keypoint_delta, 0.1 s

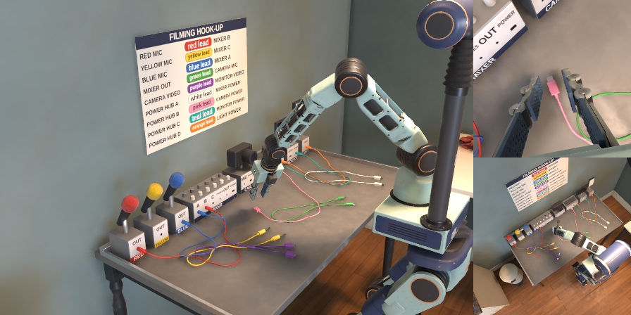R 61 823 1614, -20 86 47, 92 -1 39, 34. Base. Camera 899, -1 39 92, 100 3 0

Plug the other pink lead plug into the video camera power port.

R498510494501500501502500500 B500500500
